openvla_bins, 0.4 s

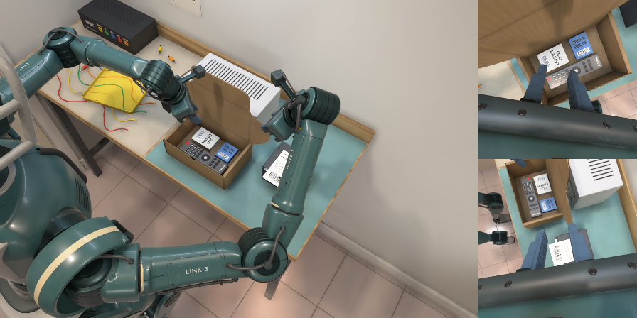R 78 -89 887, -34 5 94, 64 -72 27, 32. L -123 -126 1046, 32 31 90, 31 86 -41, 32. Base. Camera 1002, 1 -53 -85

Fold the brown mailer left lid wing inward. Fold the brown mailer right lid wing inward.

128 120 166 80 153 106 74 110 98 123 123 141 184 73 128 128 128
